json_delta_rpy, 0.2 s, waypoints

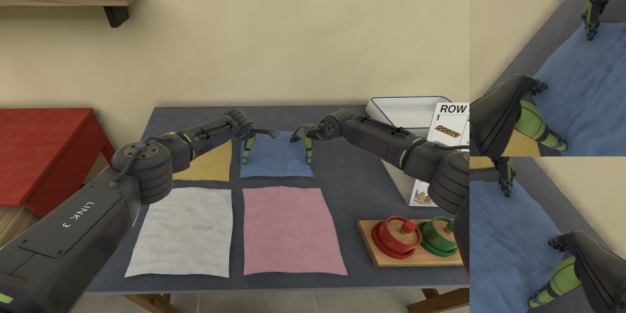R 673 -245 16, 0 0 -100, 96 28 0, 96, tips 15 -12 123, 21 106 124, 4 106 125, -13 107 122, -28 104 103. L 674 -51 15, 0 0 -100, -97 25 0, 96, tips 15 12 123, 21 -106 124, 4 -107 125, -12 -107 122, -28 -104 102. Base. Head 0 46. Camera 105 -2 574, 69 0 -72, 0 -100 0

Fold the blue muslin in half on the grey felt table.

{"right": {"position": {"x": -1.0, "y": 0.1, "z": -2.9}, "rotation": {"roll": 0.0, "pitch": 0.0, "yaw": 0.1}, "thumb": {"thumb_x": -0.5, "thumb_y": -0.6, "thumb_z": -0.2}, "index": {"index_x": 0.6, "index_y": 0.2, "index_z": -0.2}, "middle": {"middle_x": -0.3, "middle_y": -0.6, "middle_z": 0.3}, "ring": {"ring_x": -0.2, "ring_y": -0.6, "ring_z": 0.0}, "little": {"little_x": 0.4, "little_y": 0.5, "little_z": 0.2}}, "left": {"position": {"x": -0.3, "y": -0.2, "z": -3.4}, "rotation": {"roll": 0.0, "pitch": -0.1, "yaw": -0.1}, "thumb": {"thumb_x": 0.0, "thumb_y": 0.1, "thumb_z": 0.0}, "index": {"index_x": 0.1, "index_y": -0.7, "index_z": -0.4}, "middle": {"middle_x": 0.5, "middle_y": -0.2, "middle_z": 0.3}, "ring": {"ring_x": 0.1, "ring_y": -0.2, "ring_z": -0.1}, "little": {"little_x": 0.8, "little_y": 0.5, "little_z": 0.5}}}
